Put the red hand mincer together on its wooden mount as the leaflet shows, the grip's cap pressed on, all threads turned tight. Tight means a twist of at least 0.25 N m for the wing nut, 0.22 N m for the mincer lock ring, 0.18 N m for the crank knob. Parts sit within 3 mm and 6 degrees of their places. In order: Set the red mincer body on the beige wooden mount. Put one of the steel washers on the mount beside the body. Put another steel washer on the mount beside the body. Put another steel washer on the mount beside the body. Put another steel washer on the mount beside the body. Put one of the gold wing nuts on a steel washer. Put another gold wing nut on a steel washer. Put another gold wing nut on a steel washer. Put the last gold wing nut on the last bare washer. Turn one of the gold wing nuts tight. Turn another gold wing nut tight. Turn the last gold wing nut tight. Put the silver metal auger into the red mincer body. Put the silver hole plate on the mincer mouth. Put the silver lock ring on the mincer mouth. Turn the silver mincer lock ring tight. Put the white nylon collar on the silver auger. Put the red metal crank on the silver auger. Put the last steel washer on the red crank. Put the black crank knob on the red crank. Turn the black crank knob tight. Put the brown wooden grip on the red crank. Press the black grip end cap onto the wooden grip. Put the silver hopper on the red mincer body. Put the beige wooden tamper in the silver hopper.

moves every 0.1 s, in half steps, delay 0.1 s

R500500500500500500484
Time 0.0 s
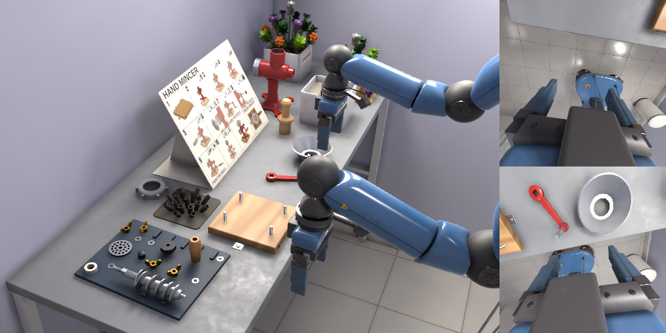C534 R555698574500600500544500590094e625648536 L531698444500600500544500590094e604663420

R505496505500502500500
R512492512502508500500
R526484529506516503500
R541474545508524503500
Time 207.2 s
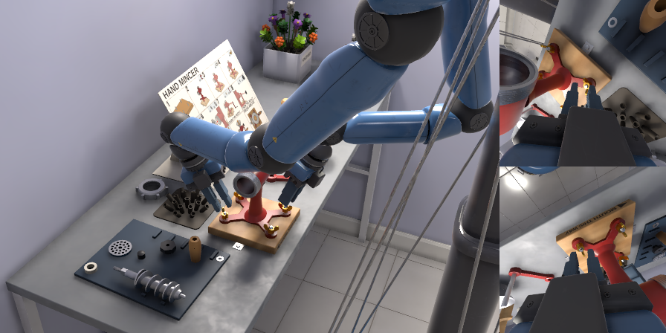C534 R524712523463592506455488411020e625649526 L486712515545589493412543479020e512637463

R500536500504488499497 L502538500494488501500
R498524500485538504500 L500528500517534497500
R500506500469576505500 L498508502537570494500
R500500500463592506500 L500500500544586493500
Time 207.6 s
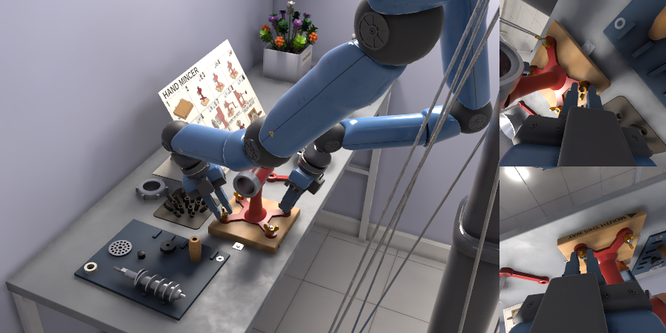C534 R524717523463593506437480425017e624649525 L486717515546589493411546501020e510635465

R500500500463594506500 L500500498546588493500
R500500500463594506500 L498500498546588493500
R502500500463596506500 L498502498546588493500
R502502502463596506500 L498502500546588493500
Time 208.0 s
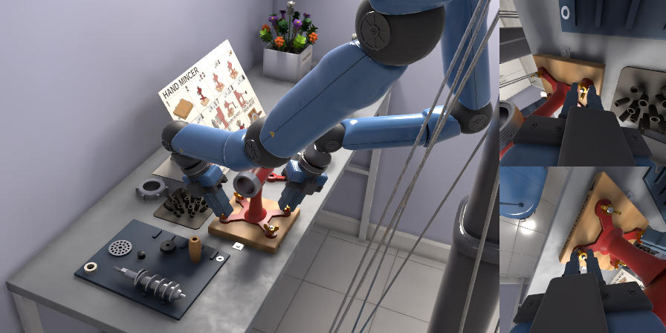C534 R524717522462592506408464483017e624649525 L486717515545589493432540562020e510635465

R502502502463594506500 L498502500546588493500
R502502502461594506500 L500500502544588493500
R502502502461596506500 L500500502544588493500
R504502503463596506500 L500498502546588493500
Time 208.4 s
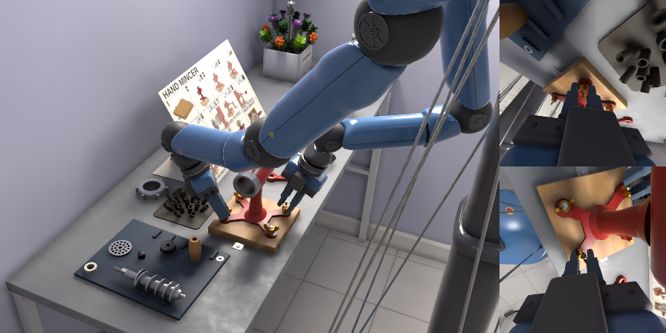C534 R524717522462592506426466557018e624649525 L486717515546589493491513599020e510635465

R502502500463594506500 L500500502546588493500
R502502500461594506500 L500500502546588493500
R500500500461594506500 L502500500544588493500
R500500500463594506500 L502500500544588493500
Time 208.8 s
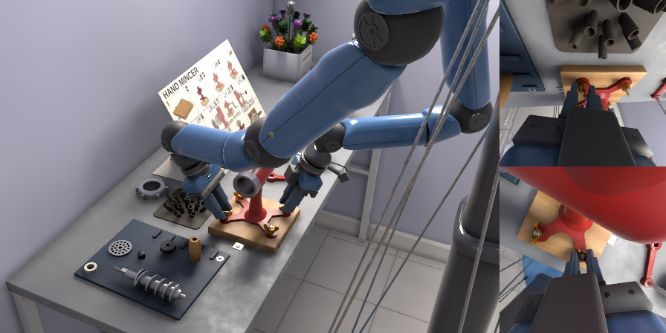C534 R524717523463593506486488598017e624649525 L486717515545589493554479581020e510635465

R500500498462594508500 L502500498544588493500
R500498500462594508500 L500500498546588491500
R500498502464588506500 L500500498542582493500
R498498502477556502500 L498500498525552496500
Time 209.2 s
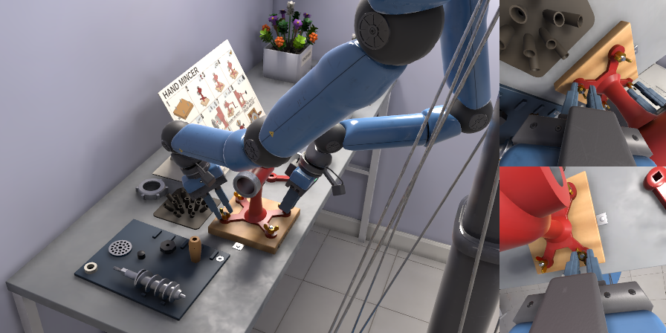C534 R524717522462592506554516583017e625649526 L486717515546589493588456520020e510635465

hold
R500500502
hold
L500498498498498502500
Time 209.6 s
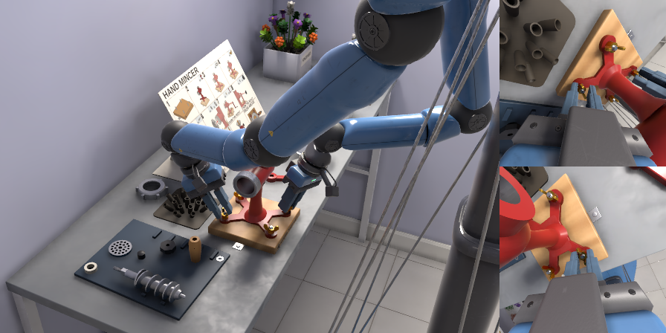C534 R524717522463593506566522571017e624649525 L486717515546589493589454503020e510635466

L500480498493486503500
L498462500483468503500
L498472500469440505500
R500496502502498500503 L502492500459416505500
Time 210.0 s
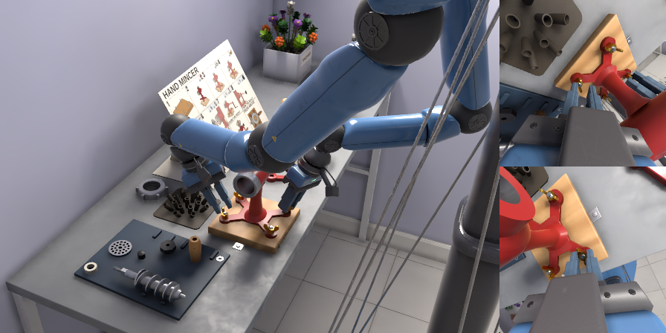C534 R524717522463593506566522572017e624649525 L486712515545589493588458523020e512637464

R500480502506486499500 L502500500454408507500
R502464502514468498500 L500498500452406508500
R502474500523442496500 L500498500450406508500
R500492498531420495500 L500500500452406506500
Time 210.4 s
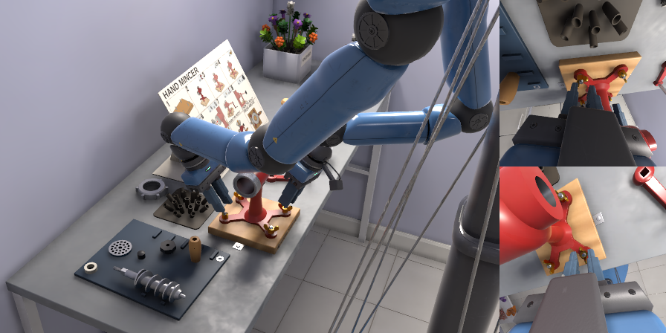C534 R524712523463593507552515584020e625649526 L486712515545589493549482585020e513637463

R498498500536412494500 L500500500452406508500
R500500500537410494500 L500500500452404508500
R500500500537410494500 L500500500452404508500
R500500500536410494500 L500500500452406506500
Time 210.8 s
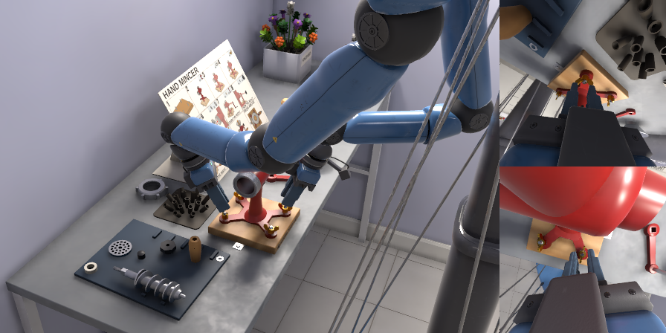C534 R524712523463593507480485597020e625649526 L486712515545589493470523593020e512637463

R500500500536410494500 L500498500452406506500
R500500500537408494500 L500498500452404508500
R500500498537408494500 L500500500452406508500
R500498500537410494500 L502500500452406508500
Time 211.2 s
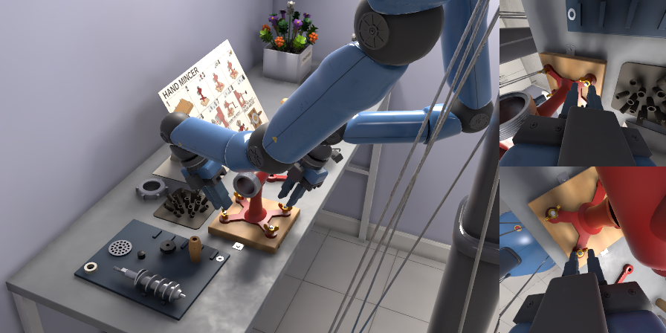C534 R524712523463592506428467561020e625649525 L486712515545589493422543546020e512637463

R500498500536410494500 L500500500452406508500
R500500500536410494500 L500504498454412507500
R500500500537410494500 L500522500471444503500
R500500500537410494500 L500538500494488501497
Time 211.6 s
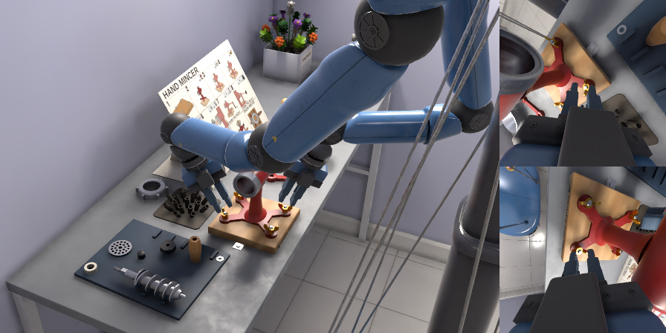C534 R524712523463593506407463492020e625649525 L486713515546589493413542474020e512637464

R500500500536410494500 L500528500518536499500
R500500500536410494500 L500508502537570496500
R500500500537410494500 L500500500544586493500
R500502500535416496500 L500500498546588493500
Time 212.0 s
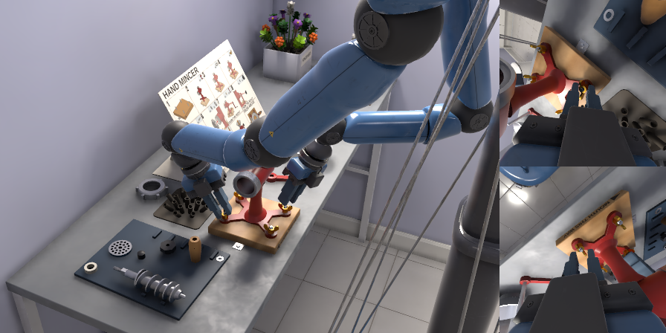C534 R524712523463593506442482420020e625649526 L486717515545589493413546520017e510635466

R500520500521448497500 L498500498546588493500
R500536500504488499497 L498502498546590493500
R498524500486536502500 L498502498546590493500
R498508500471572505500 L498502500546588493500
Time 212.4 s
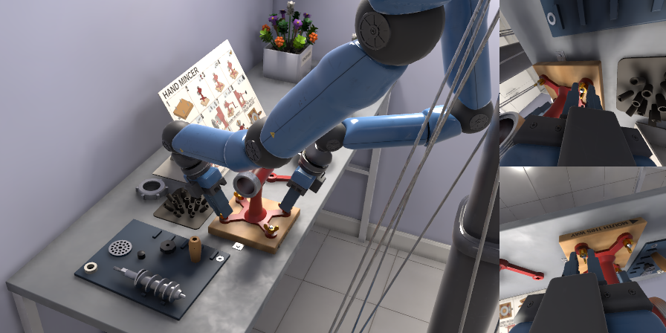C534 R524717523463592506457489410019e625649525 L486717515545589493445534576018e511635465

R498500500464586506500 L498502502544588493500
R500500500463590506500 L497500504546590493500
R499500504464590506500 L499500504546590491500
R499500504467582505500 L501500504542584493500
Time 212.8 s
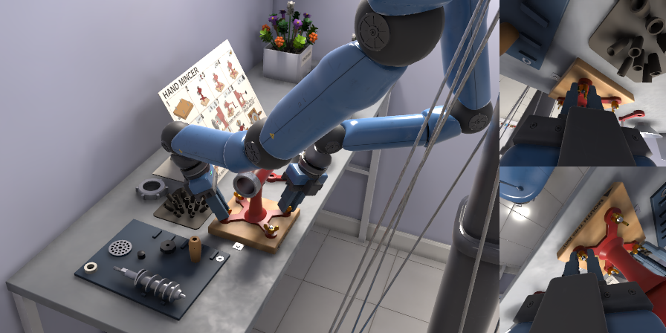C534 R524717522462592506414468460019e624649525 L486718514545589493507504600021e511635465

R501500506479552503500 L504500503525554494500
R501500506 L506500501509522497500
R501500508500506500500 L508498499502508498500
R503500509500504500500
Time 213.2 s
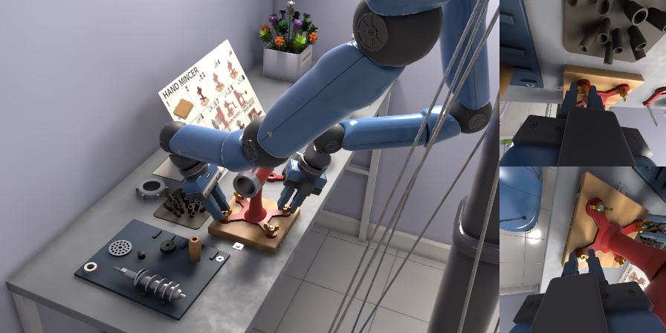C534 R524717521463593506407463491022e624649526 L485718515545589494537488592023e510635465

hold
R503500509504498499510 L510498500496498497510
R503500509517462497500 L510498500480464501500
R503500509529432497500 L510498500463436504500
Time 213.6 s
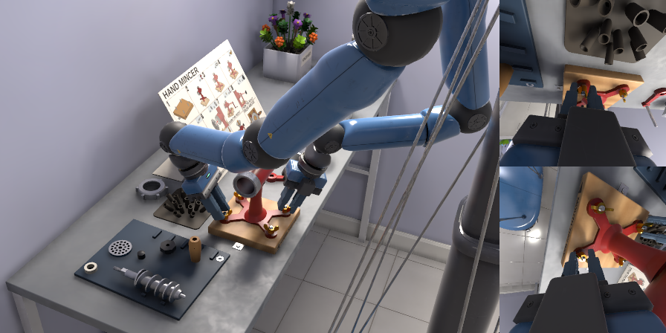C534 R524717522463593505409465478019e624649525 L485718514545589494525494597019e510635465

R501500506523450498504 L512498502473452502504
R501500504508482499500 L506498503490482500500
hold
hold
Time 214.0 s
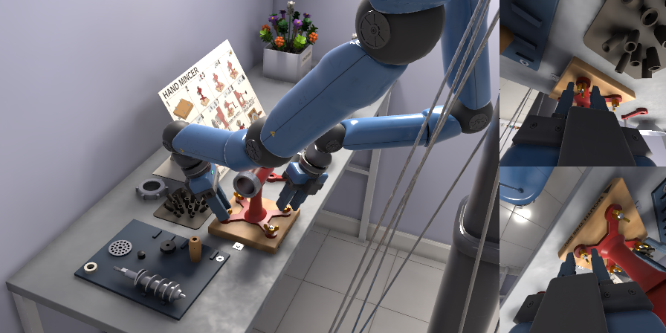C534 R524718523462592506416469455025e625649525 L487717515545589493504506600031e511635466

hold
hold
hold
hold
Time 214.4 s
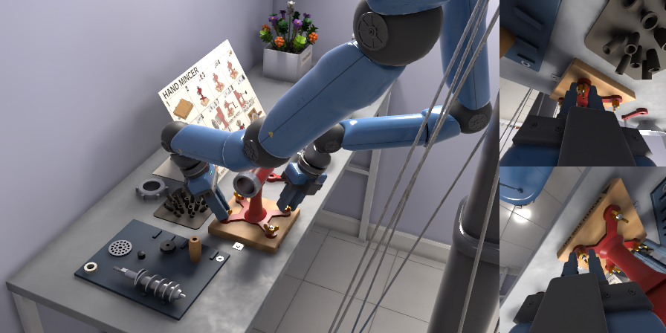C534 R524717522462592506416469455023e624649525 L486718515545589493504506600023e510635465

hold
L500500500
R500492500 L500492500
R500478498 L500480500
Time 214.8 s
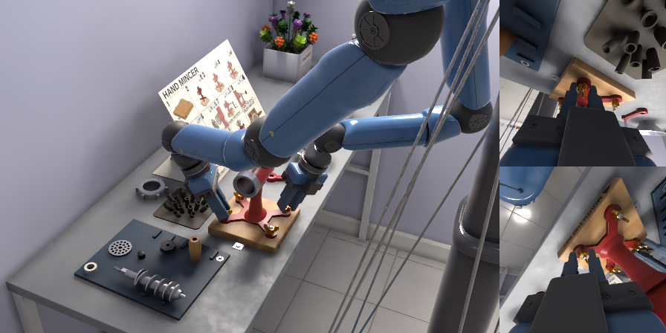C534 R524717523462592506416469455023e624649525 L486717515545589493504506600023e510635465

R500464498 L495462495504502503533
R500456500 L484442487507502505500
R502460500 L465444468514506512500
R500474500 L441460443523510522500
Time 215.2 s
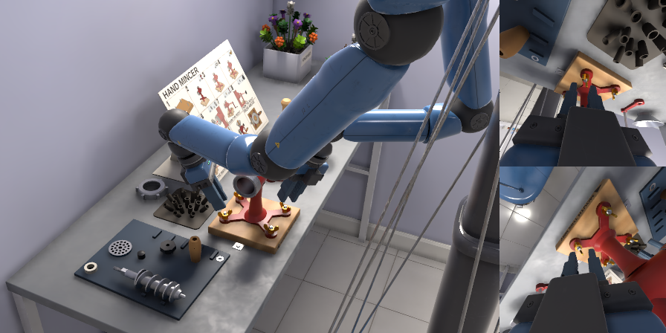C534 R524708523462592506416469455023e626648525 L482706512540591497506500600023e515641458

R498488498 L430476421528512529500
L432488408527514535500
L443496401522514538500
L452500397517514541500
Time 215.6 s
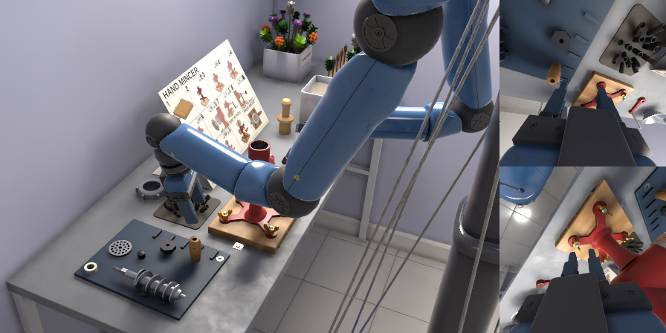C534 R524707522462592506416469455023e626649526 L469703496520597512516485597056e521648445

L461506394513516545500
L469512391507516546500
L477518393501514543500
L486520400497514540500
